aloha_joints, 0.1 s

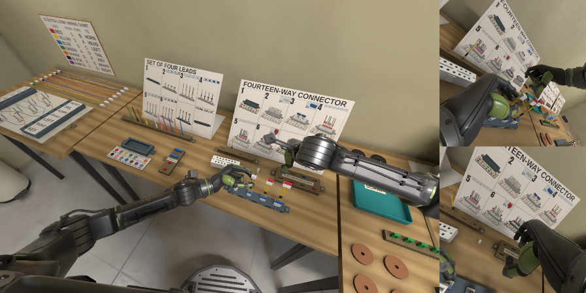R joints 63 48 -78 119 33 -84 90, 484 -178 933, 5 9 -99, 95 -30 2, 25, tips 17 17 108, 17 70 108, 6 43 74, -10 40 66, -22 39 59. L joints 27 32 -65 94 -6 12 133, 414 -66 907, -18 -98 -4, -98 18 3, 12, tips 15 -33 125, 24 -60 126, 6 -60 126, -10 -40 66, -21 -39 59. Torso joints 462. Base. Head 6 49. Camera 101 7 1428, 65 7 -75, 10 -99 0
[0.464, 0.561, -1.141, 1.644, -0.109, 0.203, 2.327, 0.13, 0.015, -0.033, 0.125, 0.024, -0.060, 0.126, 0.006, -0.060, 0.126, -0.010, -0.040, 0.066, -0.021, -0.039, 0.059, 1.105, 0.846, -1.355, 2.083, 0.571, -1.468, 1.569, 0.26, 0.017, 0.017, 0.108, 0.017, 0.070, 0.108, 0.006, 0.043, 0.074, -0.010, 0.040, 0.066, -0.022, 0.039, 0.059, 0.462, 0.000, 0.000, 0.000, 0.104, 0.850]

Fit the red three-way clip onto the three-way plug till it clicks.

[0.464, 0.560, -1.141, 1.643, -0.109, 0.204, 2.327, 0.13, 0.015, -0.033, 0.125, 0.024, -0.061, 0.126, 0.006, -0.061, 0.125, -0.010, -0.040, 0.065, -0.021, -0.039, 0.059, 1.031, 0.921, -1.383, 2.029, 0.513, -1.336, 1.513, 0.14, 0.018, 0.027, 0.106, 0.018, 0.066, 0.107, 0.006, 0.043, 0.074, -0.010, 0.040, 0.066, -0.021, 0.039, 0.059, 0.462, 0.000, 0.000, 0.000, 0.104, 0.850]
